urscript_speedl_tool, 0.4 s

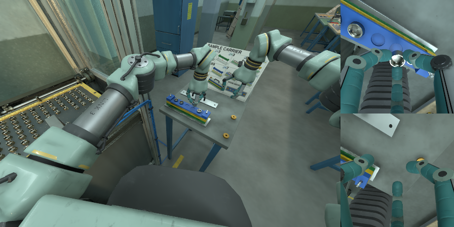R 328 372 493, -12 99 8, 79 14 -59, 48, tips 0 -47 147, 21 12 147, -21 13 146. L 134 421 474, 0 100 0, 92 0 40, 20, tips 0 18 146, 16 -9 146, -15 -9 147. Base. Head 8 47. Camera 532, 0 74 68, 100 0 0

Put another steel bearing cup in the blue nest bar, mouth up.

speedl(in_tool([0.000, 0.000, 0.000, 0.00, 0.00, 0.00]), a=5) # right
rq_move(168) # right
set_thumb([0.000, 0.000, 0.000]) # right
set_index([0.000, 0.000, 0.000]) # right
set_middle([0.000, 0.000, 0.000]) # right
speedl(in_tool([0.001, -0.002, 0.001, 0.00, 0.00, 0.00]), a=5) # left
rq_move(246) # left
set_thumb([0.000, 0.000, 0.000]) # left
set_index([0.000, 0.000, 0.000]) # left
set_middle([0.000, 0.000, 0.000]) # left
set_base([0.000, 0.000, 0.000])
set_head([0.00, 0.00])
